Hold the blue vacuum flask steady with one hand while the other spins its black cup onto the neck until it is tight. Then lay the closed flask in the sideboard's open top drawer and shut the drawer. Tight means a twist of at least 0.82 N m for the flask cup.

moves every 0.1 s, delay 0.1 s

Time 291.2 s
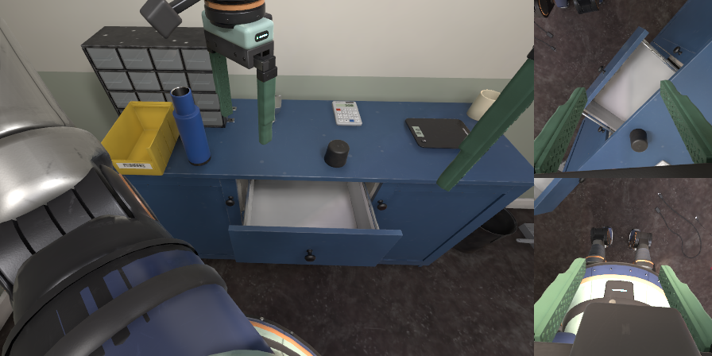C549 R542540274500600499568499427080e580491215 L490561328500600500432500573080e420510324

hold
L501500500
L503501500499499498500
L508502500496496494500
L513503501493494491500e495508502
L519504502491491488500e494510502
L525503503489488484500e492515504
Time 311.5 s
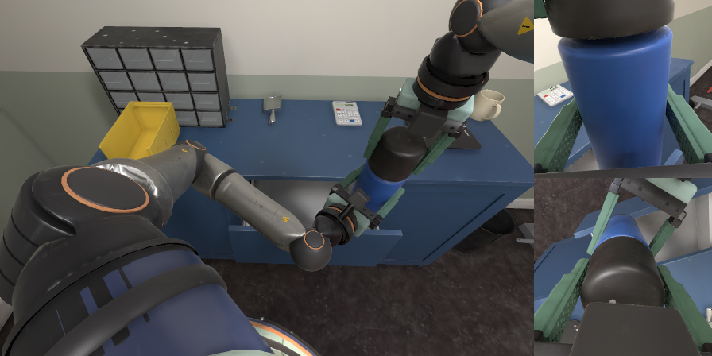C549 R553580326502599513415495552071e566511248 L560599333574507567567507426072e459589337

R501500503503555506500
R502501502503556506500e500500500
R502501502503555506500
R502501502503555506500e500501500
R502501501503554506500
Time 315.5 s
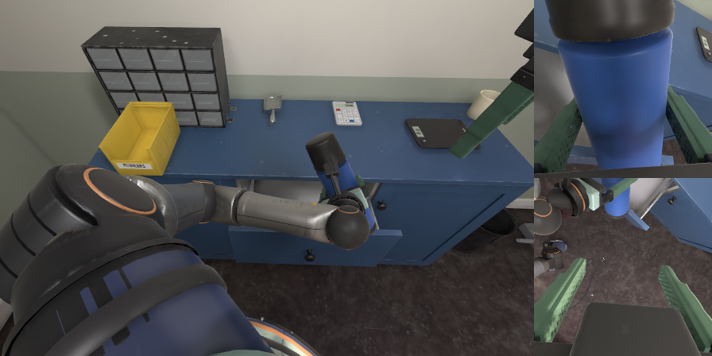C549 R564551309504599515583489555080e569492229 L545621347525556579586449509072e465604324

L492512505486488495500
L493512505487488494500
L493511505487488494500
L493511505487488495500
L493511505487488495500
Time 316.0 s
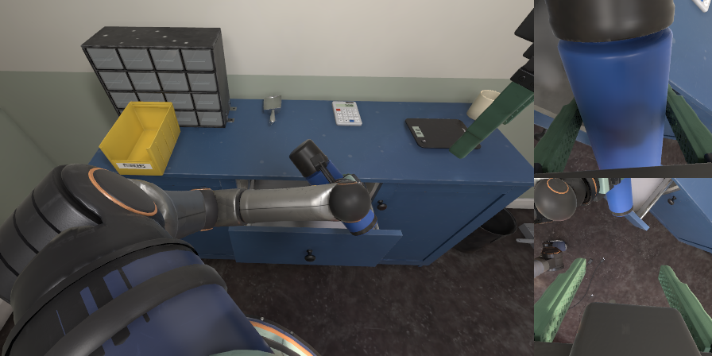C549 R564551309504599515583489555080e569492229 L541628350514573567574448542072e465606320

L493511505487488494500
L493510504487488494500
L493510504487488495500
L494511504487488495500
L494511504487488494500
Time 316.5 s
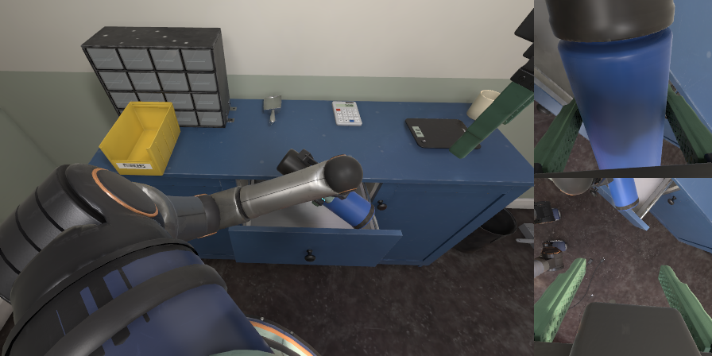C549 R564551309504599515583489555080e569492229 L538635353509587549556455569072e466608318

L494510504487488494500
L494509505487488494500
L494509505487488495500
L494510504487488495500
L494510504487488494500
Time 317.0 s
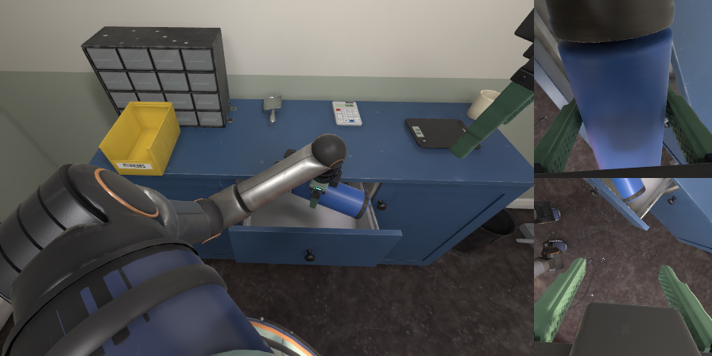C549 R564551309504599515583489555080e569492229 L534641356510596527534471589072e466609316

L495509504487489494500
L495509505487488494500
L495510505487488495500
L496516503489490496500
L497523503491492496500
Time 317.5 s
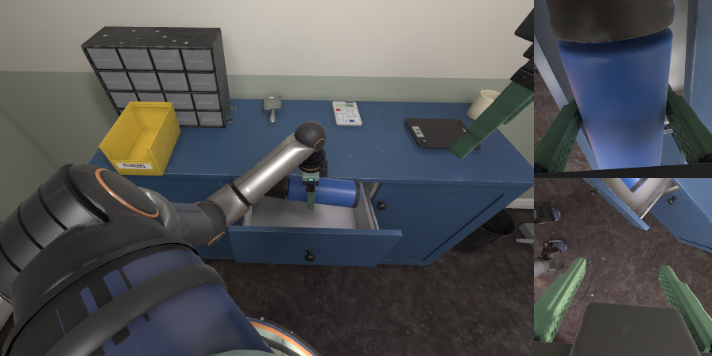C549 R564551309504599515583489555080e569492229 L532648358516599506511492599072e467610315

L497534502494495497500
L498542502497497499500
L500548501
L500552500
L500554500
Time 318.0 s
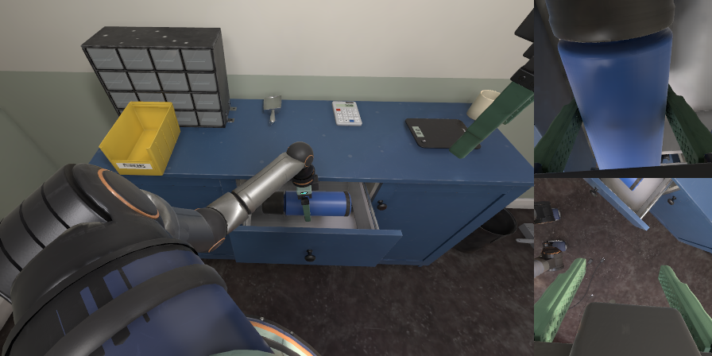C549 R564551309504599515583489555080e569492229 L531670359519598499504500600072e467612312

L499553501
L500550500
L500547501
L500540501
L501531501501499500500
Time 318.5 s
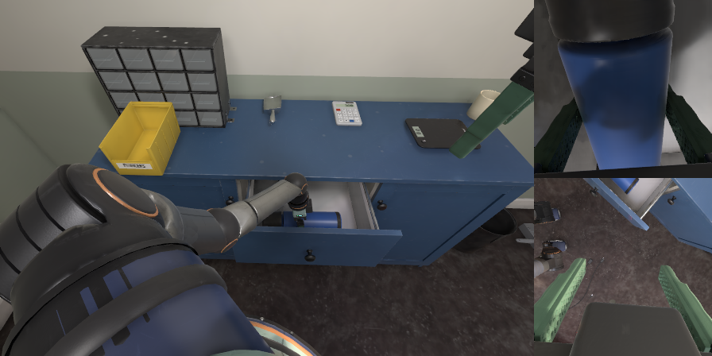C549 R564551309504599515583489555080e569492229 L530698359519598499504501600072e474611311

L501519501
L500511500
L500506501
L501503501
L500502500
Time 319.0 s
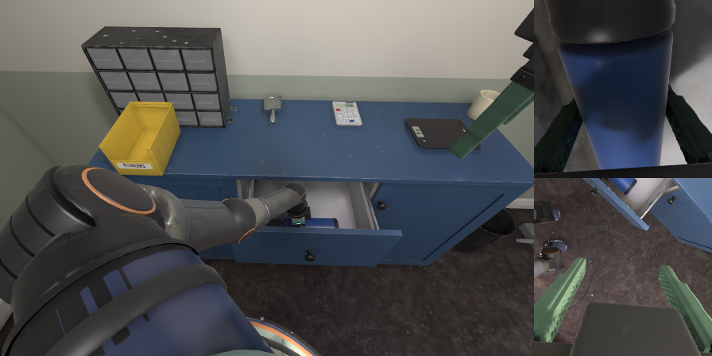C549 R564551309504599515583489555080e569492229 L531707359519598500504500600072e482607314

hold
L499502499
hold
hold
L499502499499500499510
L499501499
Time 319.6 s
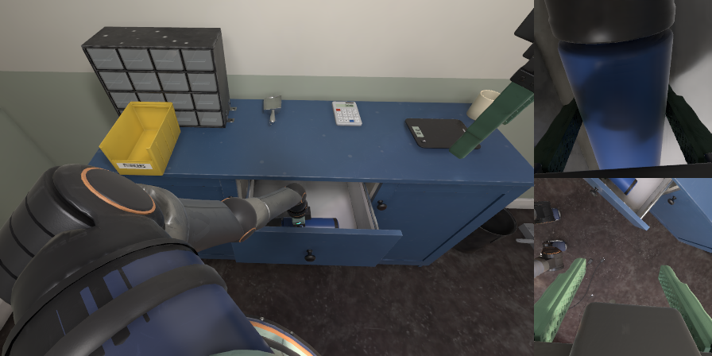C549 R564551309504599515583489555080e569492229 L531707359519598500504499600072e483607315

hold
L500498500
L500493500
L500486500
L499475499
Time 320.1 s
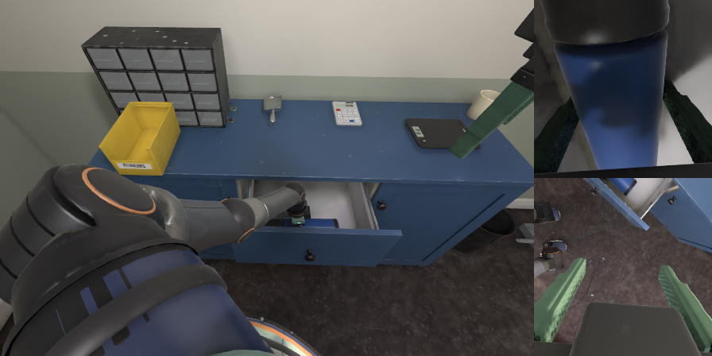C549 R564551309504599515583489555080e569492229 L531706359520598499503500600080e481607314

L499464500500501500460
L500454499500501500460
L500447499500500500460
L500446498501500501460
L500446498503500501460
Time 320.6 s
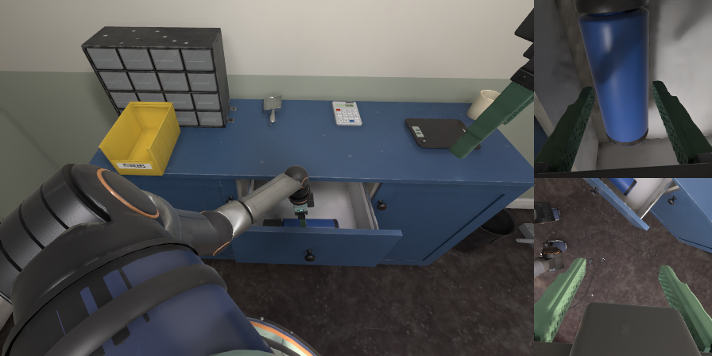C549 R564551309504599515583489555080e569492229 L531685359520598500504499600058e469612310

L500445496505499500460
L499447494508498500460e491504495
Re496499500 L498454488510498500500
L498463479511498500500
L497476469512498500500
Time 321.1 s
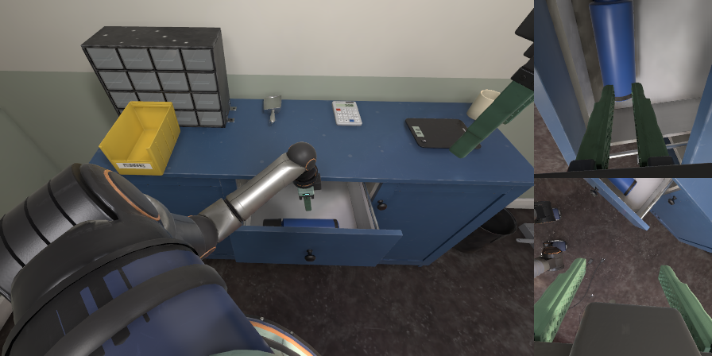C549 R564550309504599515583489555080e568492229 L530656356520597513501487599013e462614308

L497488460512498500500
L496497453511498500500
L495503451511498500500
L495511457511498500500
L495520465511497500500
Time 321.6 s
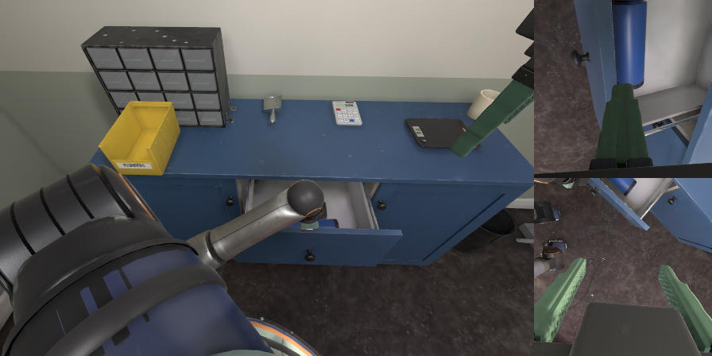C549 R564550309504599515583489555080e568492229 L528649334519592535497465594000e453619293

L496530479511497500500
L496539490511498500500
L497540501509499500500
L498535510507499500500
L499523520505499500500
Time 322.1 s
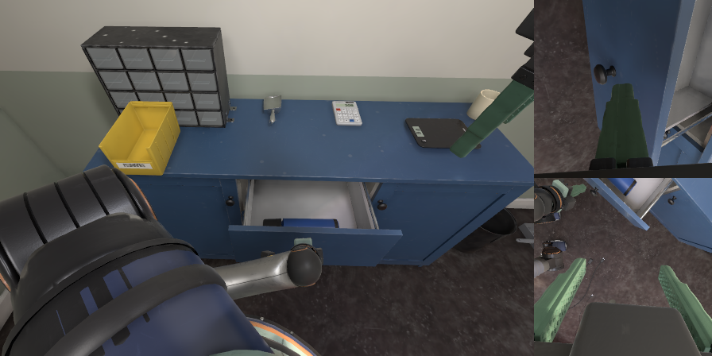C549 R564550309504599515583489555080e568492229 L526666324518583553493447585000e445620282

L499513526503499500500
L500505532
L501502537
L501501547
L501501548
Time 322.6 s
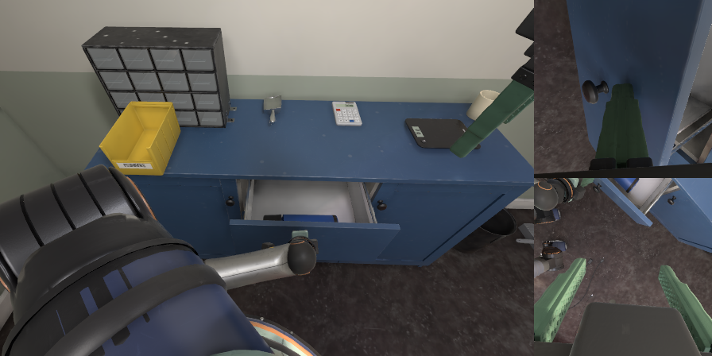C549 R564550310504599515583489555080e568492230 L526673339517580557492443582000e447619289

L501499549
L501499548
L500498548
L500498545
R500500500 L500498539
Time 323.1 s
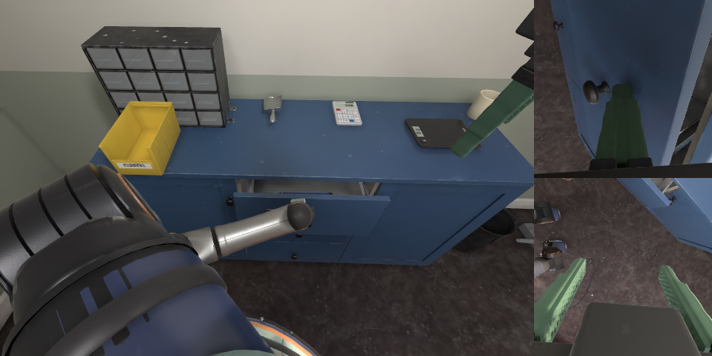C549 R564550309504599515583489555080e568492229 L527673363517581557493444582000e451616302

L500498534501499499500
L500498526
L500498519
L500498512
L501500506
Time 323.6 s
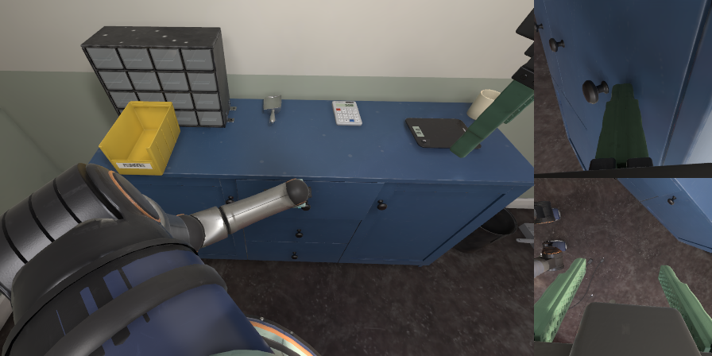C549 R564550309504599515583489555080e568492229 L527673379517580557492443582000e456613309

hold
hold
L500500499
hold
L500499499
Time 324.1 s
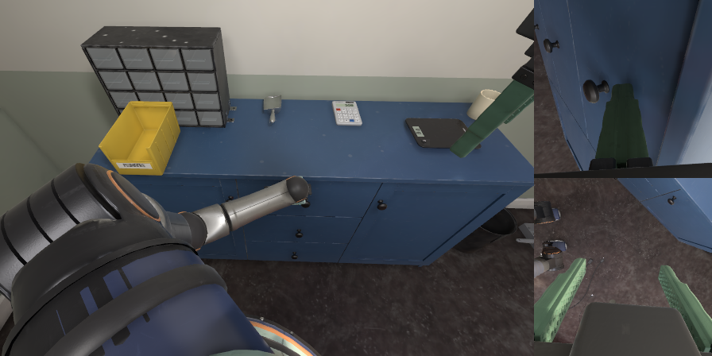C549 R564550309504599515583489555080e568492229 L528673380517580557492443582000e457613310

L500497495
L499494489
L499488479
L499483471500501500540
L499480468500501501540
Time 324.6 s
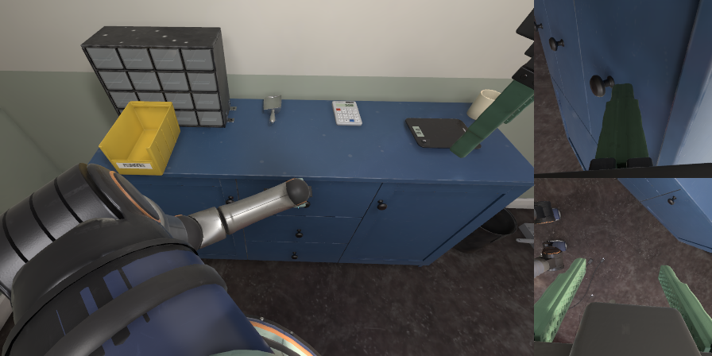C549 R564550309504599515583489555080e568492229 L527670375517580558492443582000e454614308

L499477469500500501540
L500477475500500500540
L500478481500500500540
L500480485500500500540
L500484488500500500540
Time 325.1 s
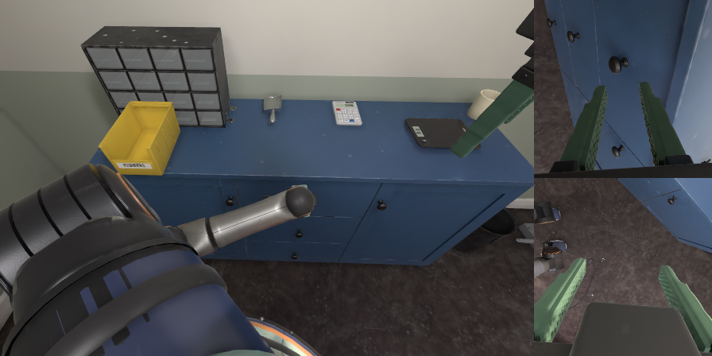C549 R564550309504599515583489555080e568492229 L527658361518580558492443582039e449615303

L500489491500500500532
L500493495
L500496498
hold
L500500500
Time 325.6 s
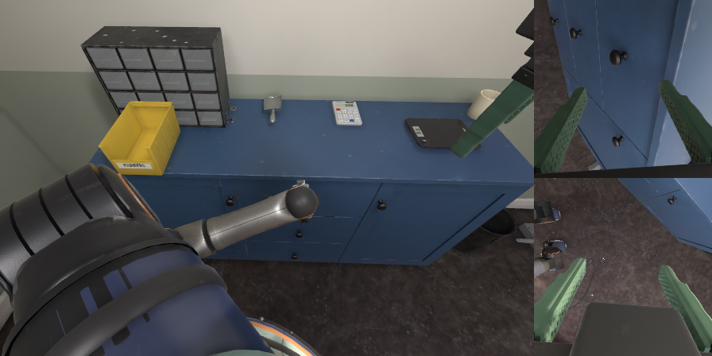C549 R564550309504599515583489555080e568492229 L526652357518580558492443582080e448616302

hold
hold
hold
hold
hold
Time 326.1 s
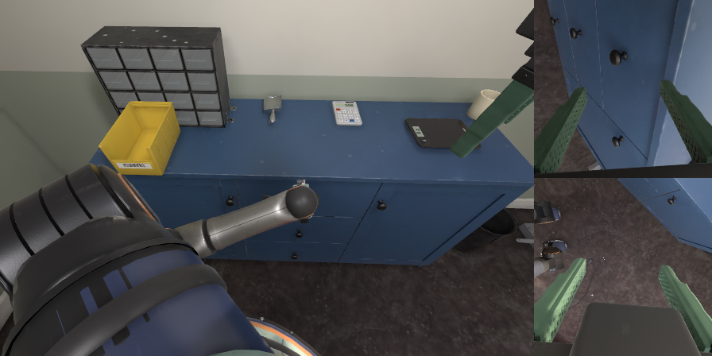C549 R564550309504599515583489555080e568492229 L526652357518580558492443582080e448616302

hold
hold
hold
hold
hold
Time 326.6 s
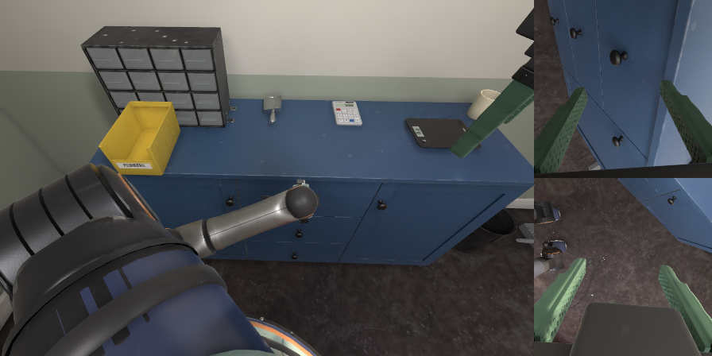C549 R564550309504599515583489555080e568492229 L526652357518580558492443582080e448616302

done
